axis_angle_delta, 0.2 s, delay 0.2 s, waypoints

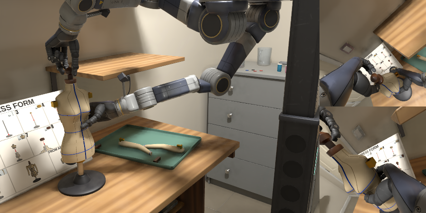R 498 386 217, 18 92 -34, 98 -19 0, 54, tips 15 10 124, 21 79 126, 4 79 125, -12 80 122, -28 76 109. L 499 395 391, 0 0 -100, -98 20 0, 37, tips 15 -21 124, 24 -73 125, 6 -73 125, -10 -40 66, -22 -39 59. Base. Camera -227 1043 560, 51 -81 -30, -85 -52 -3

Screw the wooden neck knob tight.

right position: 0.0 -0.1 0.0; rotation: 0.12 0.11 0.99 3.0; gripper: 4.0; thumb: 0.1 2.3 -0.3; index: 0.0 -1.2 -0.1; middle: 0.0 -0.6 -0.1; ring: 0.0 -0.4 -0.1; little: 0.0 -0.1 0.0
left position: 0.7 2.8 2.0; gripper: 4.6; thumb: 0.0 0.5 0.0; index: 0.0 -0.4 0.0; middle: 0.0 -0.4 0.0; ring: 0.0 0.0 0.0; little: 0.0 0.0 0.0
base: 0.0 0.0 0.0
